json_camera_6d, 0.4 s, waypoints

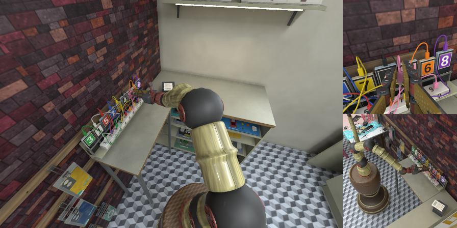R -245 -139 888, -81 -22 55, 57 -54 62, 11. Base. Camera 766, 0 -70 -72
{"arm": {"position": [-0.245, -0.139, 0.888], "rotation": [-0.158, -0.811, -0.563, 0.569, -0.540, 0.619], "gripper": 0.011}, "base": [0.000, 0.000, 0.000]}

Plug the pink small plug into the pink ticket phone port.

{"arm": {"position": [-0.294, -0.186, 0.908], "rotation": [-0.004, -0.706, -0.708, 0.319, -0.672, 0.669], "gripper": 0.000}, "base": [0.000, 0.000, 0.000]}
